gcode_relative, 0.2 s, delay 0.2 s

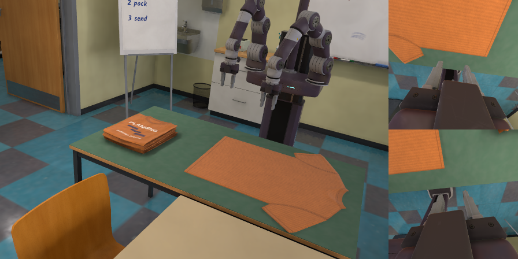R 328 -252 301, -1 0 -100, 7 -100 0, 46. L 406 14 265, 0 0 -100, -4 -100 0, 50. Base. Camera 2051 386 820, -83 -39 -41, -46 88 10

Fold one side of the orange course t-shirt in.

T1 G91 G1 X6.9 Y7.3 Z-17.2 A0.0 B0.3 C5.5 S46.1
T2 G91 G1 X-10.1 Y26.7 Z-11.3 A0.3 B0.0 C-3.7 S50.0
